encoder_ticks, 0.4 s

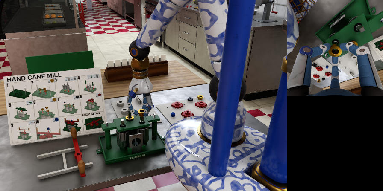R joints -32 11 -5 133 2 37 18, 339 141 173, -2 -1 -100, 99 13 -2, 27, tips 0 -21 145, 19 10 145, -19 11 145. Torso joints 581. Base. Camera -417 630 689, 75 -49 -44, -55 -83 -1
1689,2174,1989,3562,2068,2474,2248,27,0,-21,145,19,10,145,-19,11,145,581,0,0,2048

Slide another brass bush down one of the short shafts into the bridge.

1665,2203,1983,3589,2039,2399,2290,12,0,-10,140,6,4,139,-8,2,139,581,0,0,2048
